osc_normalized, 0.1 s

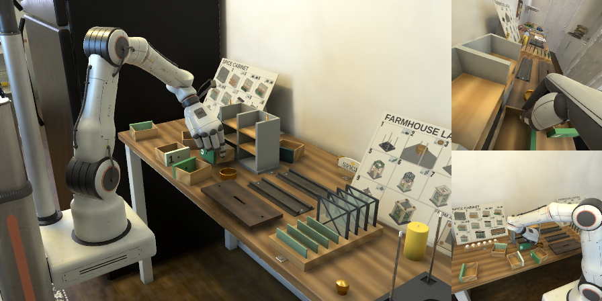R 546 121 56, 28 -5 -96, -15 -99 0, 0, tips 21 57 176, 23 74 178, 9 64 89, -15 61 79, -31 59 72. Base. Camera -219 -1158 694, 48 78 -39, 85 -53 -2

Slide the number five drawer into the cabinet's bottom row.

[0.016, 0.002, 0.001, 0.001, -0.025, 0.002, 1.00, 0.000, 0.000, 0.000, 0.000, 0.000, 0.000, 0.000, 0.000, 0.000, 0.000, 0.000, 0.000, 0.000, 0.000, 0.000, 0.000, 0.000, 0.000]
